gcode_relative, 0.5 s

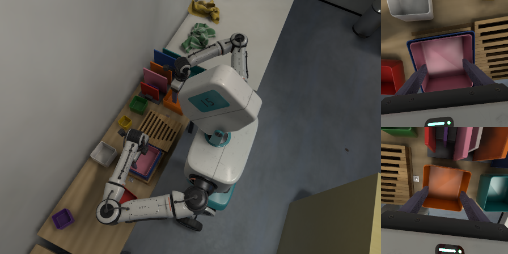R 349 -312 956, 0 1 -100, -9 -100 -1, 91. L 373 105 940, 0 0 -100, -2 -100 0, 102. Base. Camera 94 427 2172, 9 -43 -90, -91 -39 10

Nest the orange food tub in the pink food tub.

T1 G91 G1 X0.1 Y0.4 Z-39.3 A-0.2 B0.2 C-0.4 S115.0
T2 G91 G1 X-3.1 Y30.9 Z40.4 A-0.1 B-0.3 C-1.4 S102.4
